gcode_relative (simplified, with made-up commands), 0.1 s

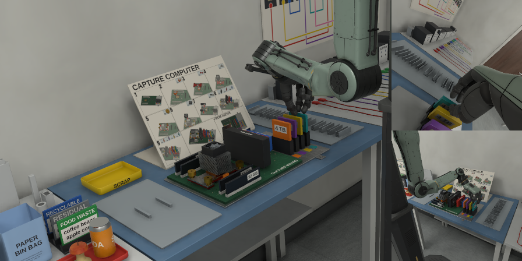R 429 -210 927, 0 -10 -99, -2 -99 10, 13, tips 20 38 148, 31 70 151, 8 71 150, -13 52 67. Base. Camera -603 1010 1493, 74 -57 -36, -64 -76 -11

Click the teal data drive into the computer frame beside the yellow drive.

G91 G1 X0.1 Y0.4 Z3.0 A0.5 B0.4 C1.0 S13.5
M100 (thumb) 0.0 1.7 -0.7
M100 (index) -1.0 -3.9 -1.0
M100 (middle) 0.0 -1.8 -1.0
M100 (ring) 0.0 -4.0 13.1
